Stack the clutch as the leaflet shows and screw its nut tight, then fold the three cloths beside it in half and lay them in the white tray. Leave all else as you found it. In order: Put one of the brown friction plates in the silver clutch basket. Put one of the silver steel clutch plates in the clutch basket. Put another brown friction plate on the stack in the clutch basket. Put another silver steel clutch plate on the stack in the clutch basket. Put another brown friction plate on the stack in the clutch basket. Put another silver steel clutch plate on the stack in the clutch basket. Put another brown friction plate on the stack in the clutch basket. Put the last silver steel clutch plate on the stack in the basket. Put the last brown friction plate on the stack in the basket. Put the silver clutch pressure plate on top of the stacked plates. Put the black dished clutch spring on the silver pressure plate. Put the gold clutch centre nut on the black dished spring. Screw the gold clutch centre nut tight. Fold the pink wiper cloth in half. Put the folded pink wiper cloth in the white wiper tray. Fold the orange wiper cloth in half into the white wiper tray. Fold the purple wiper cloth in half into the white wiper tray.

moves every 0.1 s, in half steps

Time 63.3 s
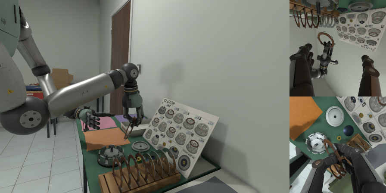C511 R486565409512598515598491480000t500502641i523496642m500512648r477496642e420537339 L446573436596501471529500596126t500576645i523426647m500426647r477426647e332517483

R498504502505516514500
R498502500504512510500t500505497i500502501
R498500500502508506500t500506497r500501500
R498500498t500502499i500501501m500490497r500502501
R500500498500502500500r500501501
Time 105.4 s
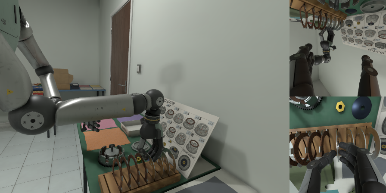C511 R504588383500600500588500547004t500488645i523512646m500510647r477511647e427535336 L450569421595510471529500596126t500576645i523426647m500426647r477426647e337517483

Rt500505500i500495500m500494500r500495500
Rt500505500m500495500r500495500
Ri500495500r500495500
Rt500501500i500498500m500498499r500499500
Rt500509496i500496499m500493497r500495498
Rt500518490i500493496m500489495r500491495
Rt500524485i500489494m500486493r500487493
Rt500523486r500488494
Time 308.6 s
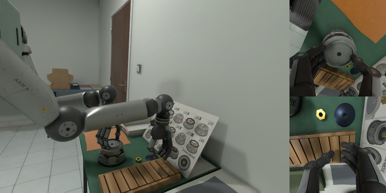C511 R516594394500600500589500546017t500482645i523517647m500517646r477517647e440544346 L459592414505600506553492584069t500543645i523461646m500456646r477461647e370557424

hold
L498502500
L498502500
L498502500
L498504500
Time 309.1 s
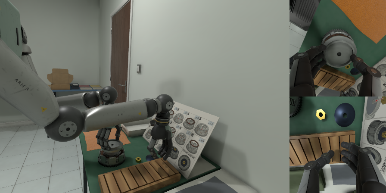C511 R516594394500600500589500546017t500482645i523517647m500517646r477517647e440544346 L459593414505600506553492584069t500543645i523461646m500456646r477461647e370558424

L498504498
L498504498
L498506500
L498508500
L498508500
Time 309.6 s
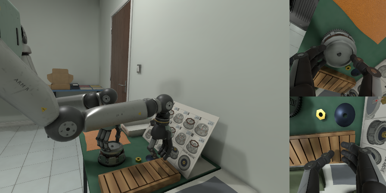C511 R516594394500600500589500546017t500482645i523517647m500517646r477517647e440544346 L459595414505600506553492584069t500543645i523461646m500456646r477461647e369558424

L498508500
L496508500
L496508500
L498508498
L498506498
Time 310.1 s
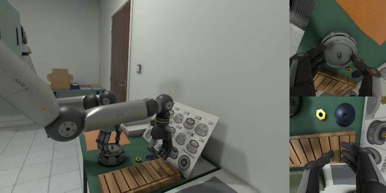C511 R516594394500600500589500546017t500482645i523517647m500517646r477517647e440544346 L459598414505600506553492584069t500543645i523461646m500456646r477461647e369558424

L498504500
L498504500
L498504500
L498502500
L498502500
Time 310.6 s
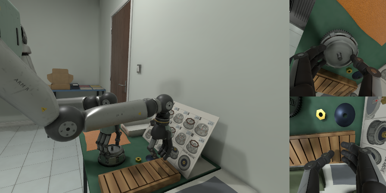C511 R516594394500600500589500546017t500482645i523517647m500517646r477517647e440544346 L459600414505600506553492584069t500543645i523461646m500456646r477461647e368558424

hold
L498500500
L498498500
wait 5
Lt500491499i500504500m500504500r500504500
Lt500499500i500501500m500501500r500501500
Lt500501500i500499500m500499500r500499500
hold
Lt500501500i500498500m500498500r500498500
Lt500502500
Lt500505500i500496500m500495500r500495500
Lt500508500i500490500m500493500r500491500
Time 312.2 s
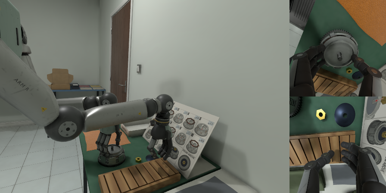C511 R516594394500600500589500546017t500482645i523517647m500517646r477517647e440544346 L459600414505600506553492584076t500546645i523458646m500452646r477458647e368558424

Lt500508500i500490500m500493500r500490500
Lm500496500
Lt500503500
Lt500501500m500496500
hold
Lm500495500
hold
Lm500494500
hold
Lm500493500
L498498498
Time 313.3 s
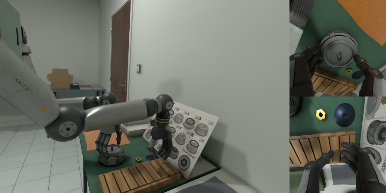C511 R516594395500600500589500546017t500482645i523517647m500517646r477517647e440544346 L459600414505600506553492584085t500552645i523450646m500450647r477449647e368558424

L498496498m500492499
L498494498m500496499
L498496500m500503500
Lm500506500
hold
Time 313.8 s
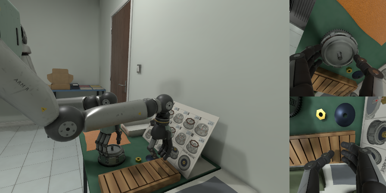C511 R516594394500600500589500546017t500482645i523517647m500517646r477517647e440544346 L459600413505600506553492584089t500552645i523450646m500446646r477449647e368558424

hold
R496498510t500497500i500502499m500503500r500503500 L498478500
R497498520t500494500i500506499m500507500r500506500 L496456502500502500500
R497496530t500490500i500509500m500510500r500509500 L491450514502508496500
R496496536t500489500i500511500m500511500r500511500 L483456531504516494500
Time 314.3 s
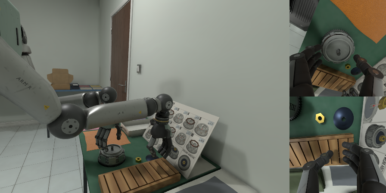C511 R516594398500600500589500546027t500477645i523522646m500522646r477521647e441542348 L458592415507600506555491583086t500552645i523450646m500449646r477449647e368558424

R494498538t500488500i500512500m500512500r500512500 L476470545506522492500
R494498536t500487500i500512500m500512500r500512500 L473482555507524488500
R492498536t500487500i500512500m500512500r500512500 L471488563507524488500
R490500537t500488500i500511500m500511500r500511500 L469490570506520492500
R490506533 L469492572504512496500
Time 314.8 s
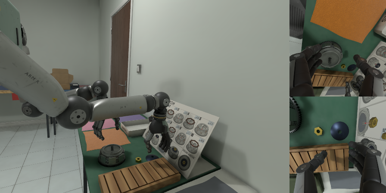C511 R515595409500600500589500546060t500461645i523538647m500539646r477538647e443538354 L452587431517598509570481569086t500552645i523450646m500449646r477449647e357561427

R489514531 L472494573502504498500
R491520528 L474494573
R491524524 L476494573e492502500
R489526523 L478496573e496500502
R489526521 L479496571e502500500
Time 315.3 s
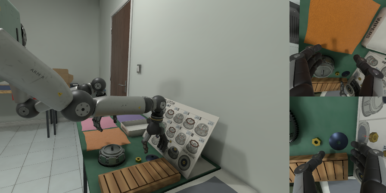C511 R512601417500600500589500546069t500456645i523542647m500543646r477542647e443534359 L445586451518598509571480567086t500552645i523450646m500449646r477449647e352562426

R493520512 L483498555e504500500
R494512506 L490498535
R496504502 L495498516
hold
hold
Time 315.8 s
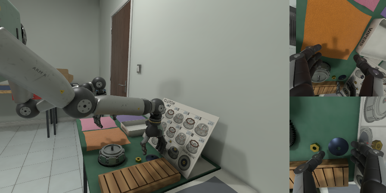C511 R511604419500600500589500546069t500456645i523542647m500543646r477542647e443532361 L442586460518598509571480567086t500552645i523450646m500449646r477449647e353562425

hold
hold
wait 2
R500498496
L500498496
hold
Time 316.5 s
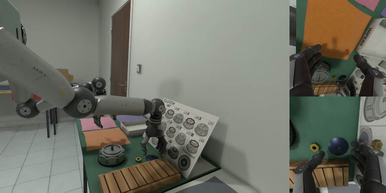C511 R512604419500600500589500546069t500456645i523542647m500543646r477542647e443532361 L442586460518598509571480567086t500552645i523450646m500449646r477449647e353562426

hold
hold
R502510496502500498500t500503500i500497500m500496500r500497500
R504522496502500496500i500498500m500498500r500499500
R502528496502500498500t500501500i500499500
R500526498t500501500i500499500m500499500r500499500
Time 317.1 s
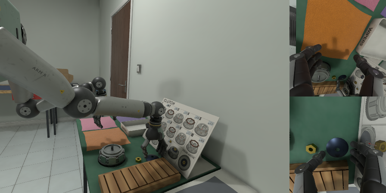C511 R513609419501600501589498546065t500458645i523541647m500541646r477541647e444532361 L442586460518598509571480567086t500552645i523450646m500449646r477449647e353562426

R498516498t500505500i500497500m500497500r500497500
Rt500501500i500499500m500499500r500499500
Rt500503500i500499500m500499500r500499500
Rt500499500
hold
Rt500499500
R498500496
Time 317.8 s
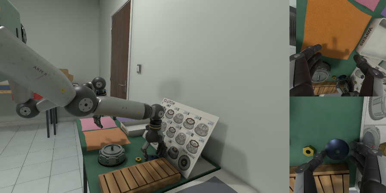C511 R513611419501600501589498546062t500459645i523539647m500539646r477540647e444531362 L442586460518598509571480567086t500552645i523450646m500449646r477449647e353562426

R498502496
R498502498
R498502498
hold
hold
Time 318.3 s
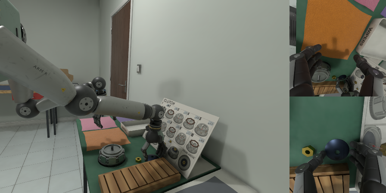C511 R513612419501600501589498546062t500459645i523539647m500539646r477539647e445531362 L442586460518598509571480567086t500552645i523450646m500449646r477449647e353562426

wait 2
Rt500504500i500497500m500497500r500496500
Rt500507500i500493500m500493500r500493500
Rt500511500i500490500m500490500r500490500
Rt500512500i500488500m500488500r500488500
R498500498t500512500i500489500m500489500r500488500
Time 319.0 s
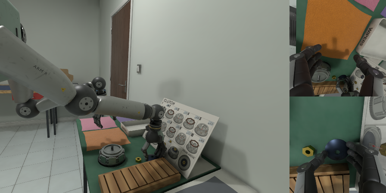C511 R513611419501600501589498546051t500465645i523529647m500533647r477530647e445531362 L442586460518598509571480567086t500552645i523450646m500449646r477449647e353562426

Rt500512500i500495500m500500499r500495500
Rt500506500i500500499r500495500
Rt500506499i500500499m500501499r500499499
Rt500507499
Ri500499500r500498499
R498500498i500499500r500499500
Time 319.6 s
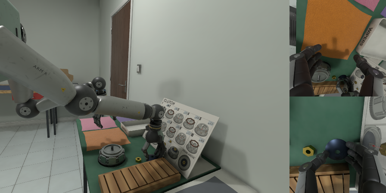C511 R513611419501600501589499546049t500467646i523530647m500534646r477528647e445531362 L442586460518598509571480567086t500552645i523450646m500449646r477449647e353562426

hold
Rt500506499i500499500
Rt500506499m500499500
R498502496t500503499m500499500
Rt500506499i500496499m500497500r500496499
Rt500507498
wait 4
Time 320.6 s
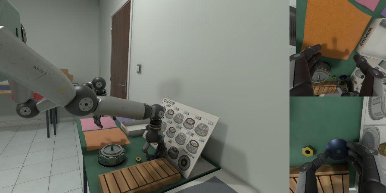C511 R513611419502600501589498546048t500469645i523531647m500535647r477529647e444531362 L442586460518598509571480567086t500552645i523450646m500449646r477449647e353562426

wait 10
R496500496
hold
hold
R498498496
R498494496
R498488498
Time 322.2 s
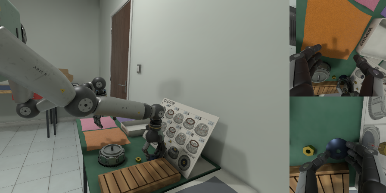C511 R513611419502600501589498546043t500473644i523529646m500533647r477526647e444531361 L442586460518598509571480567086t500552645i523450646m500449646r477449647e353562426

R498486498r500496499
R498482498t500504500i500497500m500497500r500497500
R498482498t500499501i500499500m500499500r500499500
R496488498t500500501i500496500m500495500r500499500
Rt500499501m500495500
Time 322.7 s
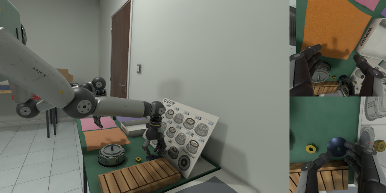C511 R513607419501600501589498546037t500475644i523525646m500530647r477523646e443533361 L442586460518598509571480567086t500552645i523450646m500449646r477449647e353562426

Rm500495500
Rt500497500i500501500r500502500
R494498496t500494500i500505500m500502500r500506500
R488498493t500490500i500509500m500506500r500509500
R483500489r500508500
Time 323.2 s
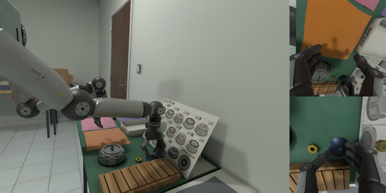C511 R511607418501600501589498546043t500469645i523530646m500530647r477529646e442534360 L442586460518598509571480567086t500552645i523450646m500449646r477449647e353562426

R479502489
R477502489m500502500
R477502487
R481500489
R488500491
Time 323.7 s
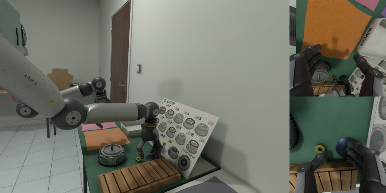C511 R506608416502600501589498546049t500466645i523533646m500532647r477533646e437540356 L442586460518598509571480567086t500552645i523450646m500449646r477449647e353562426

R492500494
hold
hold
Rt500503501i500504501m500504501r500504501
hold
Rt500504500i500504500m500504500r500504500
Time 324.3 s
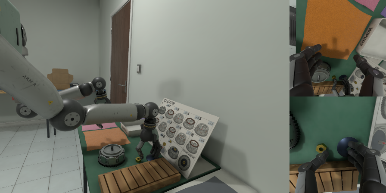C511 R505608415501600501589498546050t500467645i523536647m500535648r477536647e436541356 L442586460518598509571480567086t500552645i523450646m500449646r477449647e353562426

Rt500505500i500504500m500504500r500504500
Rt500505499i500504500m500504500r500504500
Rt500505500i500504500m500504500r500504500
Rt500504500i500504500m500504500r500504500
Rt500504500i500504500m500504500r500504500
